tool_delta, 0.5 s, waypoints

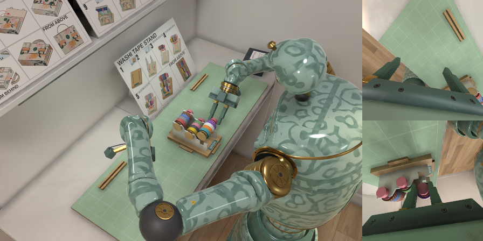R 138 939 884, -38 71 -59, 84 0 -54, 28. L -119 871 586, 0 100 -1, -4 1 100, 110. Base. Camera 1048, 0 73 68, 100 0 0

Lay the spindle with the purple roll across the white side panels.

R506501508500500500491 L500500499500500500500 B500501500
